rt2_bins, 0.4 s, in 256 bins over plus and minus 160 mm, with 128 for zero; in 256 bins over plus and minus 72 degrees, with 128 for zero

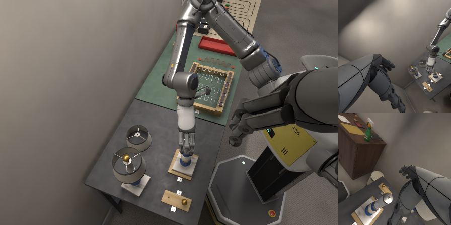R 452 -138 1092, -1 1 -100, 36 93 1, 104, tips 6 -36 119, 25 142 113, 7 141 113, -12 136 113. L 485 203 1665, 0 1 -100, -70 71 0, 104, tips 9 10 133, 25 -112 135, 6 -113 135, -11 -113 131. Base. Camera 666 278 1915, -17 -55 -82, -95 32 -1

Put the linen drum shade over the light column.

0 131 126 127 128 127 131 0 128 128 128 128 128 128 128 128 128 128 133 124 128 128 128 128 128 128 0 128 128 128 128 128 128 128 128 128 128 128 128 128 128 128
